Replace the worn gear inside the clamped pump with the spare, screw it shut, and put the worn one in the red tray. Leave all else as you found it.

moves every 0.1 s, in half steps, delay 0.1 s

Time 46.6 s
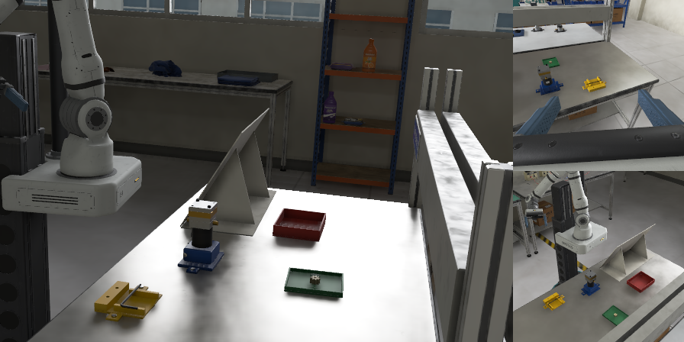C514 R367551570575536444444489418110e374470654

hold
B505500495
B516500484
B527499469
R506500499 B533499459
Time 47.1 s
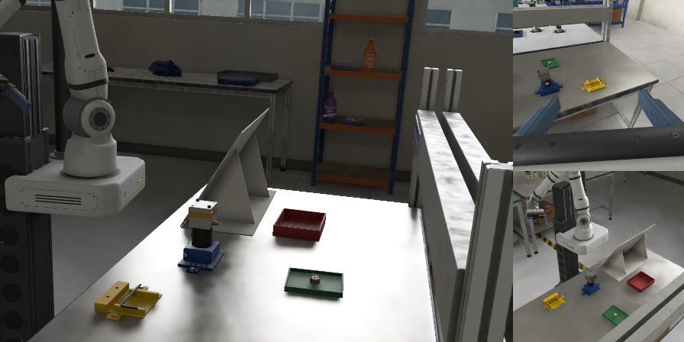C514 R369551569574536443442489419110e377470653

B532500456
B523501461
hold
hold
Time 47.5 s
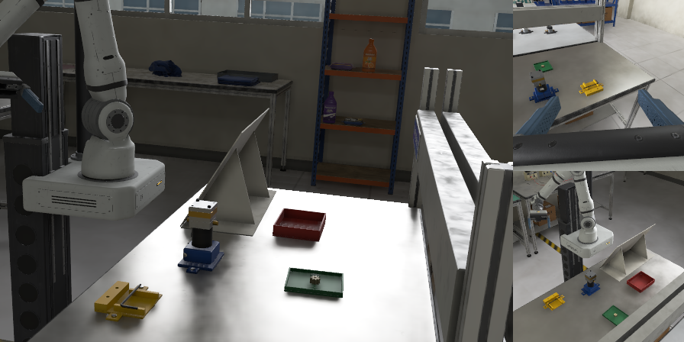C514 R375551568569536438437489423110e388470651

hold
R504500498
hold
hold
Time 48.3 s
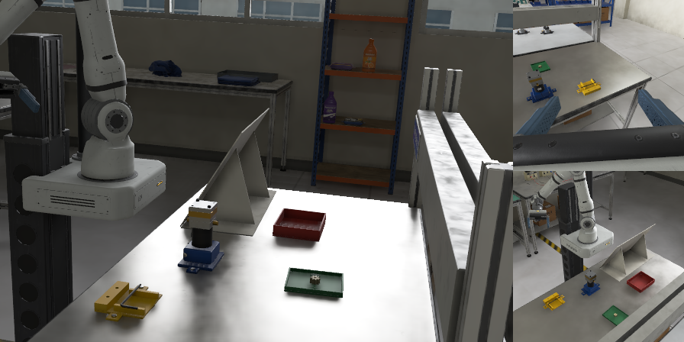C514 R372551569568537437436490424110e388470651

R551480507530492514460
R573494508532488510500
R581506506531484508460
R582514509531484508460
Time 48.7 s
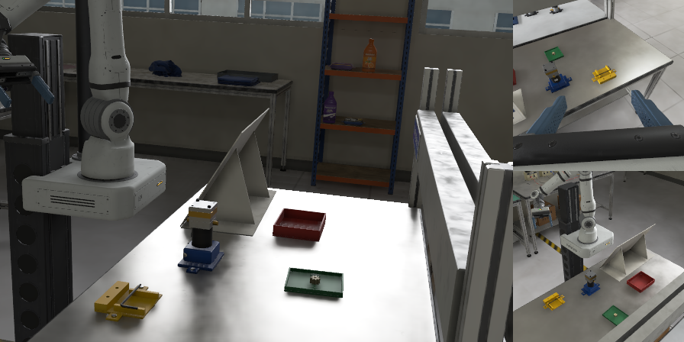C514 R385548570568556453442502419087e398469658

R582520509532484510460
R582524509531484512460
R582524509530484514466
R582526509527484517500
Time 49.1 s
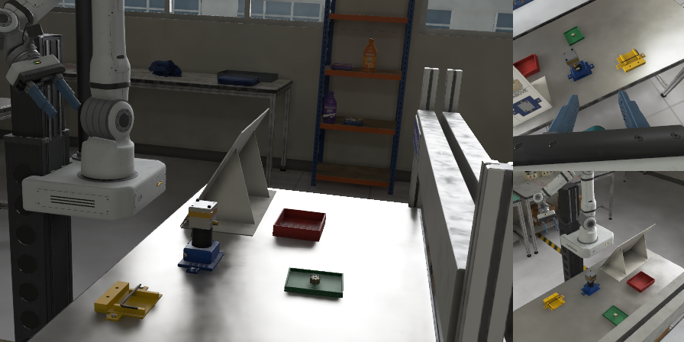C514 R403553572567570476451517414051e401469661

R583526510526484519500
R585526509524484522500
R589526507521486525500
R593528507519486528500
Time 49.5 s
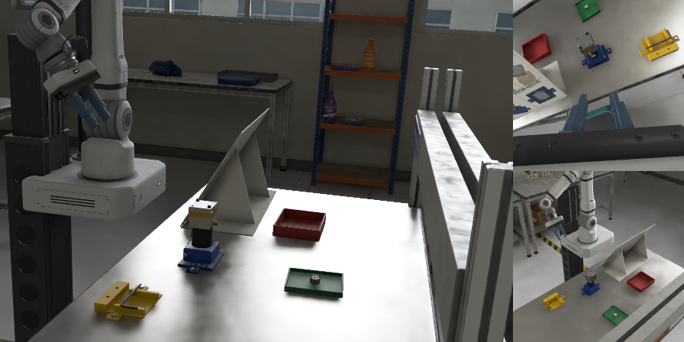C514 R421559574556583498458526413030e400469660

R594528506514486529500
R595530504509488529500
R596530502505492528500
R598530501500494527500
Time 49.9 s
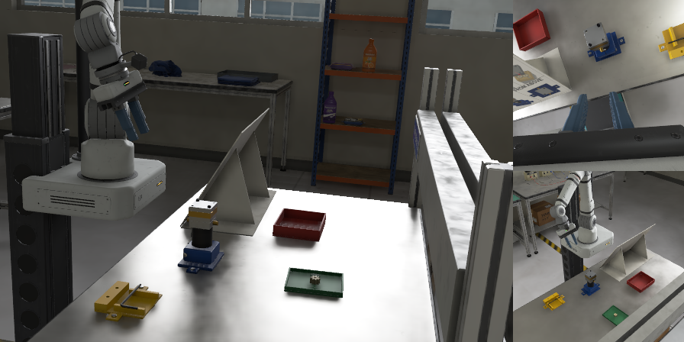C514 R442565576535593511460525412030e402470653

R599530499496496527500
R596534500494498525500
R590544498493500524500
R580552498491504523500
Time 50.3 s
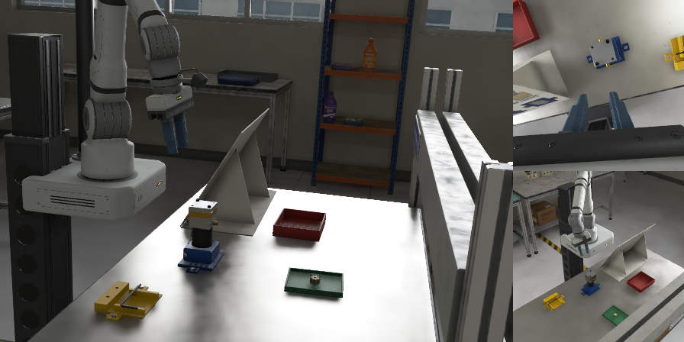C514 R463572576514599508459513410030e410471644

R554552497491510520500
R527542497490514515500
R508524499493510507500
hold
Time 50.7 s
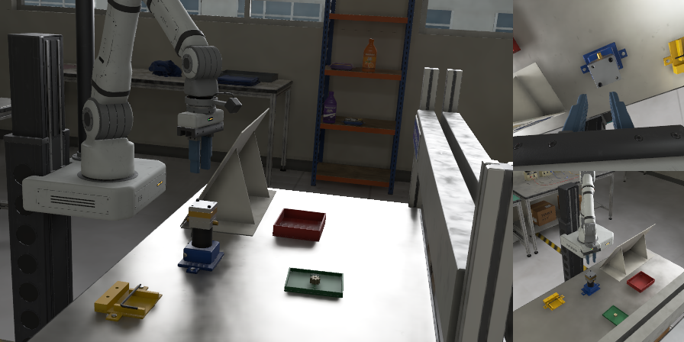C514 R473582576501600500451501413030e421474636

hold
hold
R497524500502506501486
R496548499502510501500
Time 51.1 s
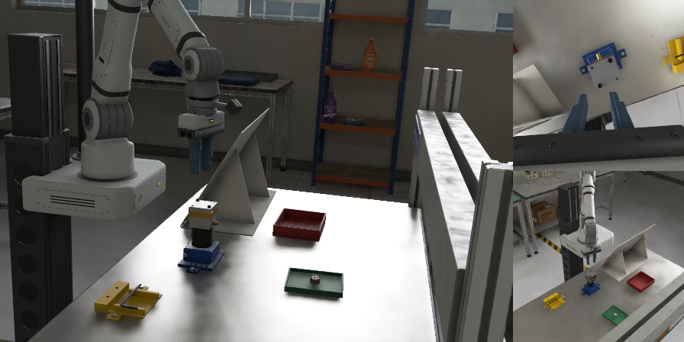C514 R473583576501600500450500413030e421475636

R494564498500512500500
R496564499500512500500
R497550500500512500500
R500530500500512500500
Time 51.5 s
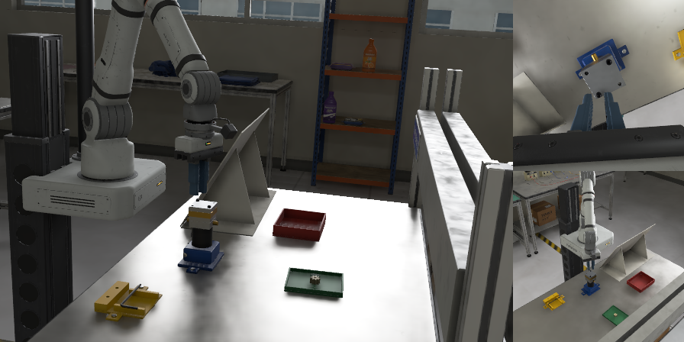C514 R472596576500600501442500418016e425477631

R499512502
hold
R500500500
hold
R500500500500500500484
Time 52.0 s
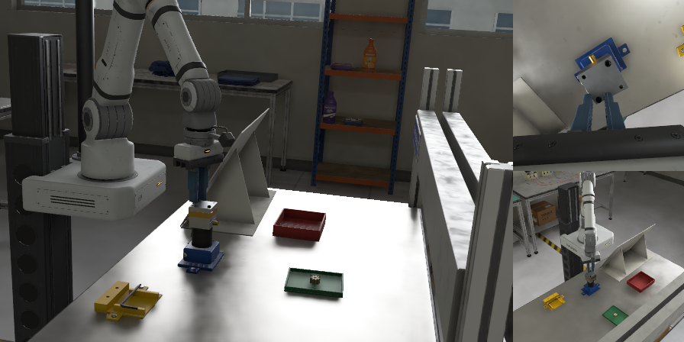C514 R472599576500600500439500421016e427478629

hold
hold
hold
hold
hold
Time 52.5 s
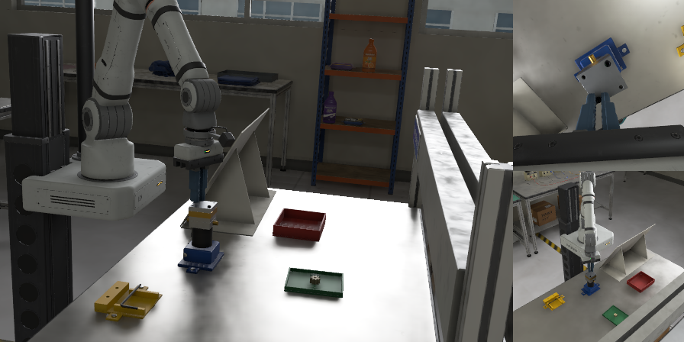C514 R472599576500600500439500421007e427478629

R500498500500494500500
R500498500500458500500
R500498500500418500500
R500498500500400500500
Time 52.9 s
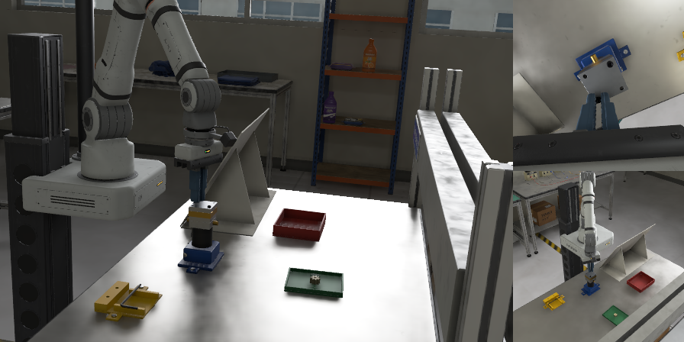C514 R472599576500600500450500413007e427478629

R500500500500396500500
R500500500500396500500
R500500500498398499500
R500500500498398499500
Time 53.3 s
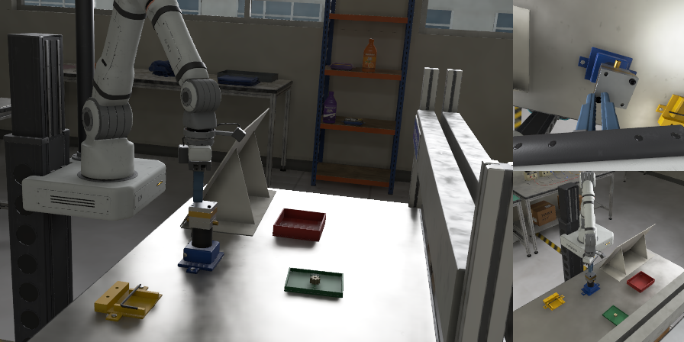C514 R472599576500600500525501403007e427478629

R500500500500396500500
R500500500499396502500
R500500500499398502500
R501500498500398500500
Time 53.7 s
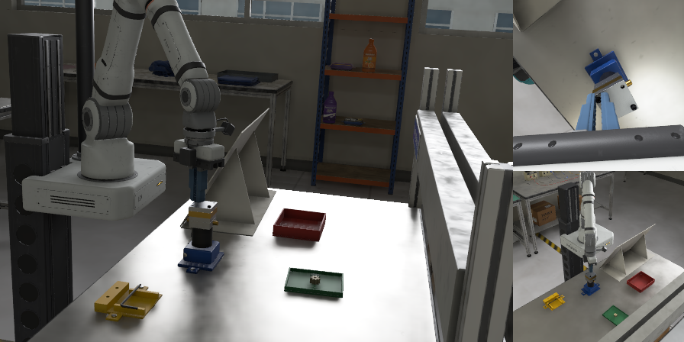C514 R472599576500600500586500448007e427478629

R501500498500396500500
R501500498500396500500
R501500498499396502500
R501500498499396502500
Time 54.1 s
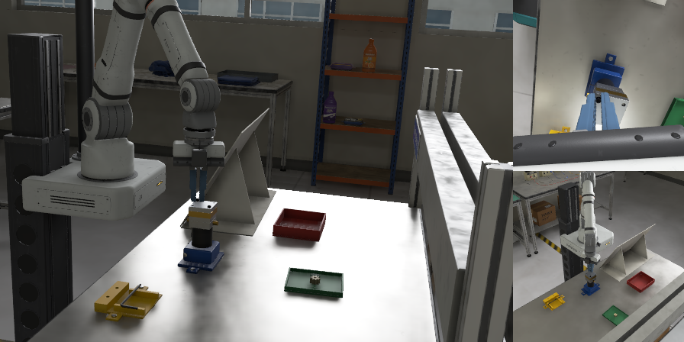C514 R472599576500600500597500524007e427478629

R501500498500398500500
R501500498500398500500
R501500498500396500500
R501500498500396500500
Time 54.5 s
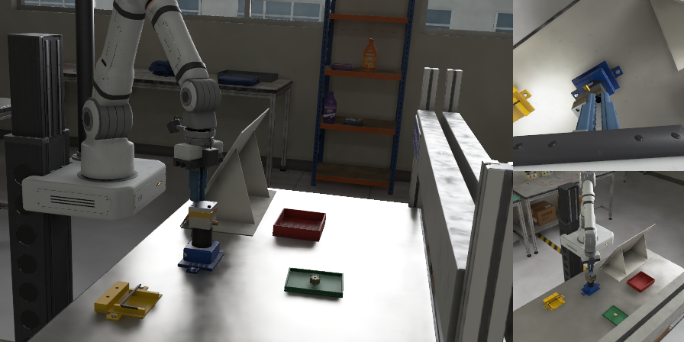C514 R472599576500600500553500585007e427478629

R503500500498398499500
R503500500498398499500
R503500500500396500500
R503500500500396500500
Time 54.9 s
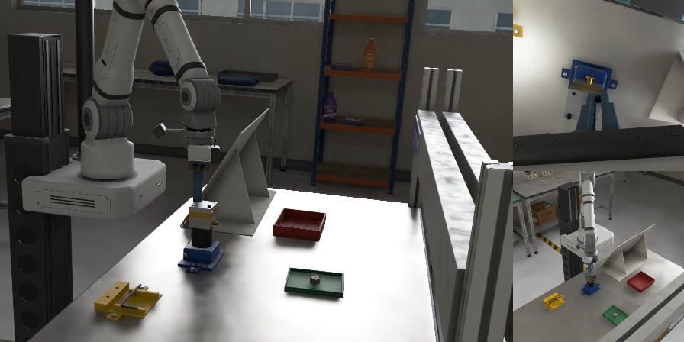C514 R472599576500600500477500597007e427478629

R503500500498396499500
R503500500498396499500
R502500501500398500500
R502500501500398500500
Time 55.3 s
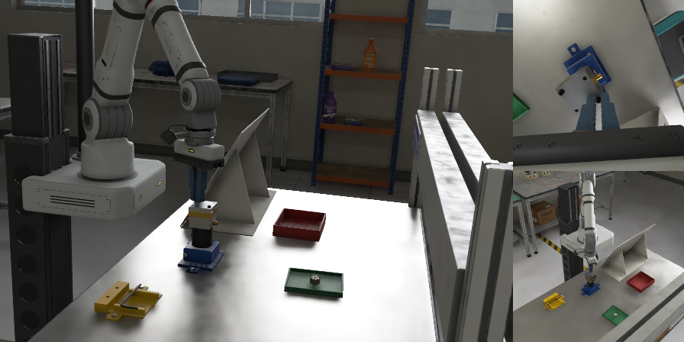C514 R472599576500600500415500553007e427478629

R502500501500396500500
R502500501500396500500
R502500501500404500500
R502500501500440500500
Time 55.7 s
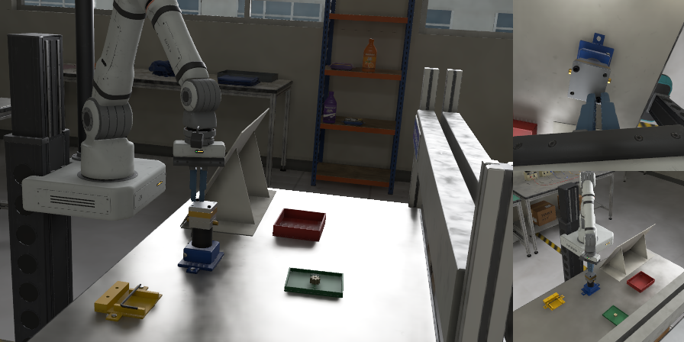C514 R472599576500600500403500478007e427478629

hold
hold
hold
R500500500500500500510
R500500500500500500507
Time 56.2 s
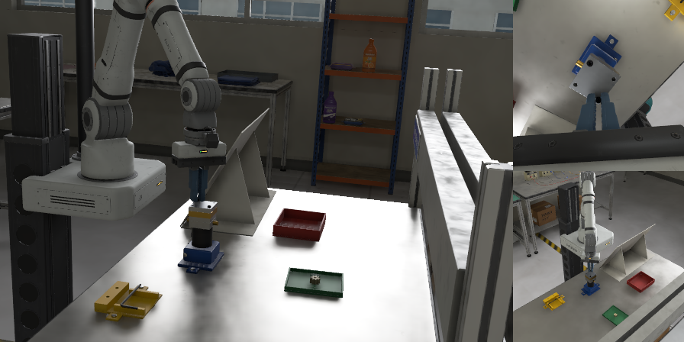C514 R472599576500600500412500453007e427478629

hold
hold
R500500500500524500500
R500500500500566500500
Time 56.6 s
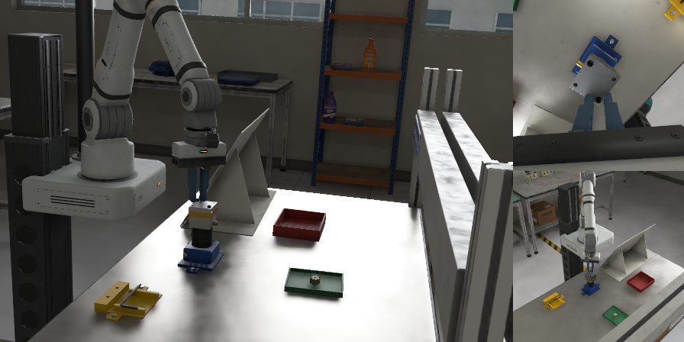C514 R472599576500600500412500453014e427478629

R500500500500594500500
R500500500500602500500
R500500500500602500500
R500500500500604500500
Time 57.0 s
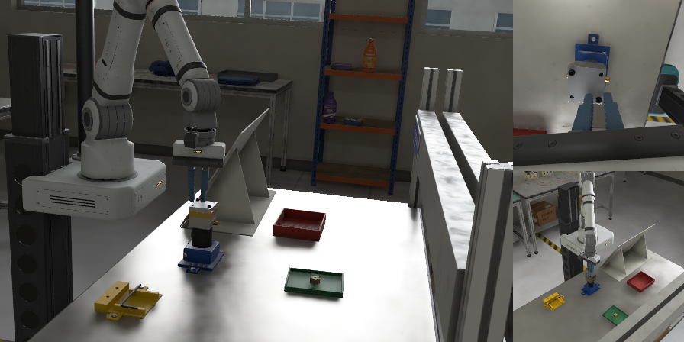C514 R472599576499600500401499512014e427478629

R500500500500604500500
R500500500500602500500
R500500500500602500500
R500500500500604500500
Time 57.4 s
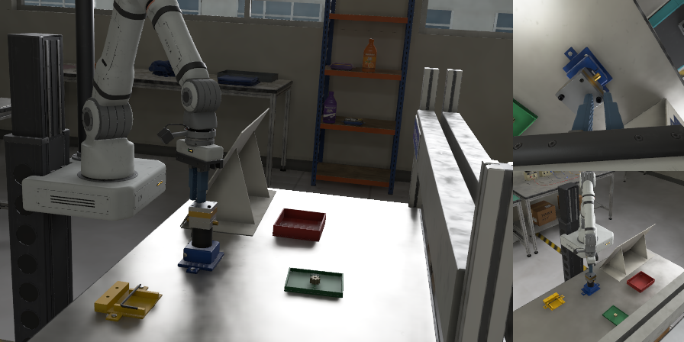C514 R472599576499600500438499578014e427478629

R500500500500604500500
R500500500498604499500
R500500500498604499500
R500500500501602498500
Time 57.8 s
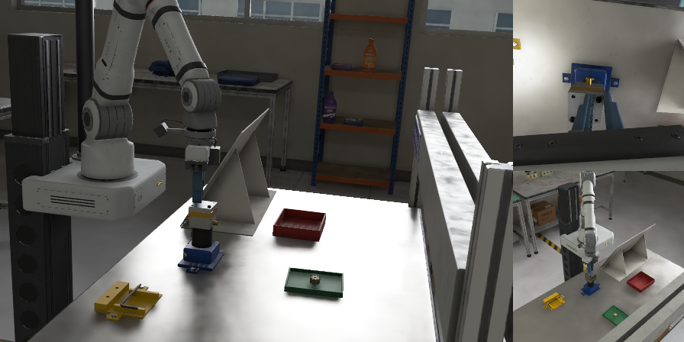C514 R472599576500600500511500599014e427478629

R500500500501602498500
R500500500500604500500
R502500501500604500500
R500500500501602498500
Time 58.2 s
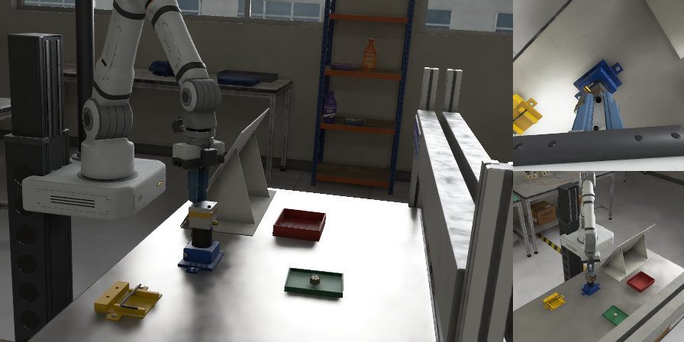C514 R472599576500600500578500563014e427478629

R500500500501602498500
R500500500500604500500
R500500500500604500500
R500500500500604500500
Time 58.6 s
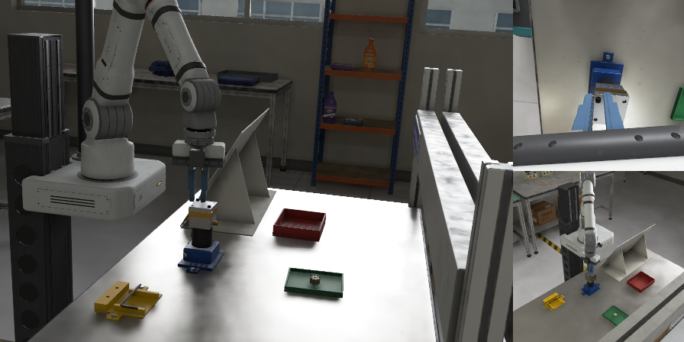C514 R472599576500600500599500490014e427478629

R500500500500602500500
R500500500500602500500
R500500500501604498500
R500500500501604498500
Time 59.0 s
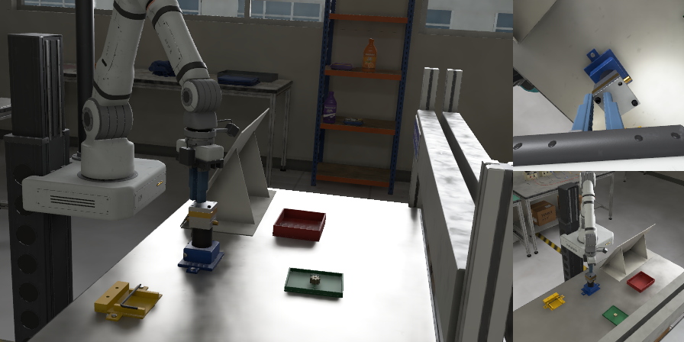C514 R472599576499600500564500423014e427478629

R500500500500602500500
R500500500500602500500
R500500500500604500500
R500500500500604500500
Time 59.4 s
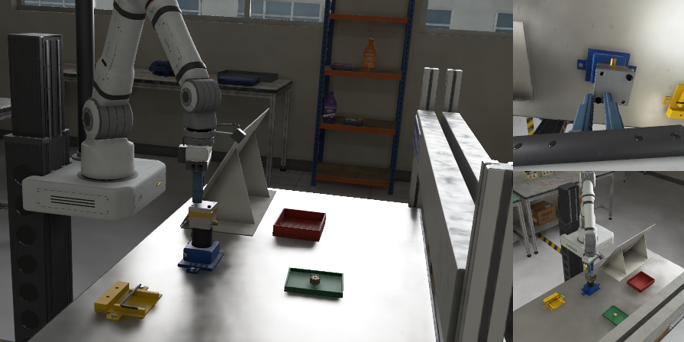C514 R472599576500600500491500400014e427478629

R500500500500580500500
R500500500500538500500
hold
hold
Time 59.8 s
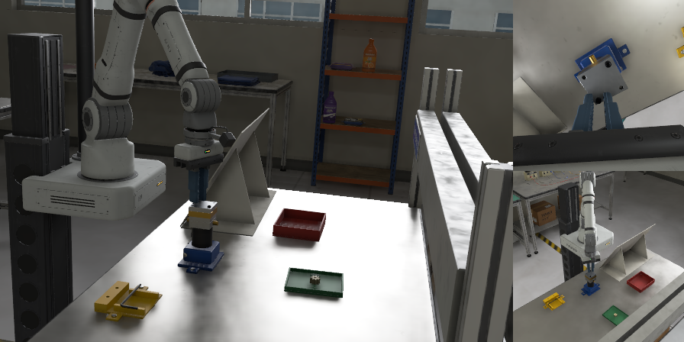C514 R472599576500600500439500421014e427478629

R500500500500500500486
hold
hold
hold
hold
